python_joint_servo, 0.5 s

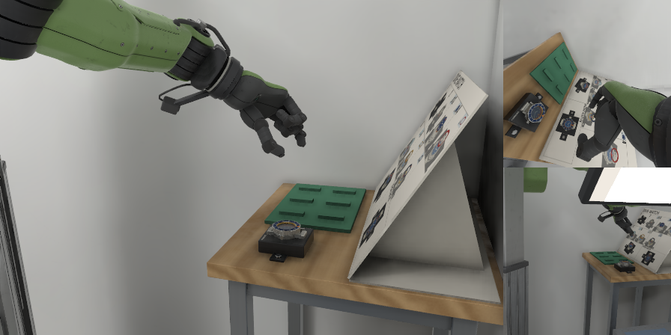R joints -35 69 140 -57 17, 386 -339 167, 37 -55 -75, 83 56 0, 37, tips 15 11 112, 15 83 114, 6 43 74, -10 40 65. Torso joints 814. Base. Camera 58 -939 331, 38 89 -27, 92 -40 -3
arm.servo_j([-0.603, 1.199, 2.452, -0.989, 0.301])
arm.gripper.move(0.037)
arm.move_thumb(0.015, 0.011, 0.112)
arm.move_index(0.015, 0.083, 0.114)
arm.move_middle(0.006, 0.043, 0.074)
arm.move_ring(-0.010, 0.040, 0.065)
torso.move(0.814)
base.move(0.000, 0.000, 0.000)

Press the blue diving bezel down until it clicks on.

finish()
